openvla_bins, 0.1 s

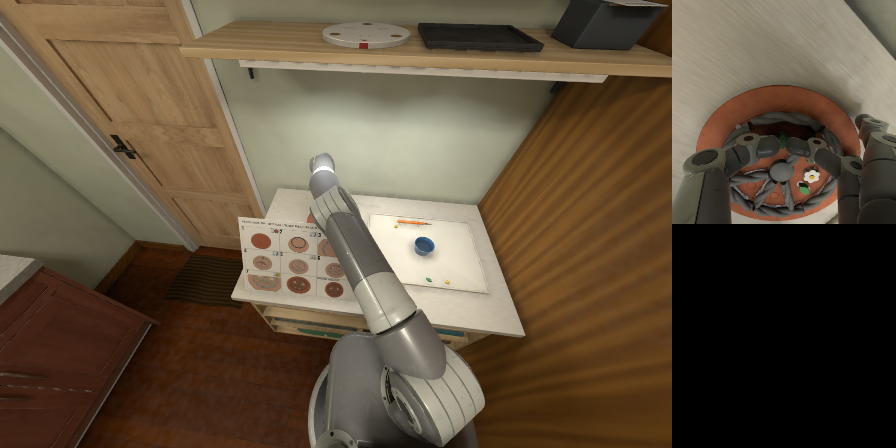R -41 -60 1103, 4 61 79, 89 -38 25, 5, tips 0 -17 158, 30 100 174, 0 12 160, -30 100 173. Base. Camera 1702, 0 -63 -77

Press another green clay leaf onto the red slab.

128 128 128 128 128 128 5 128 126 128 128 128 128 128 130 129 128 128 128 128 128 128
